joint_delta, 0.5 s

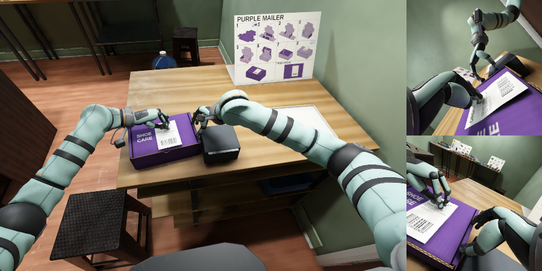R joints 49 40 -45 102 62 -74 86, 532 -71 907, -6 40 -91, 100 5 -4, 46, tips 14 9 105, 19 68 105, 3 68 105. L joints 45 26 -27 74 114 -64 -40, 553 32 907, 8 -53 -85, -27 81 -53, 0, tips 10 -37 104, 18 -40 105, 2 -41 106. Torso joints 266. Base. Head -10 46. Camera 121 -14 1387, 61 -12 -78, -17 -99 2

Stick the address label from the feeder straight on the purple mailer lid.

R496495496493492504498499t498502500i498501500 L427532471658422553584500t503495499i499505498m501505498 B500500500
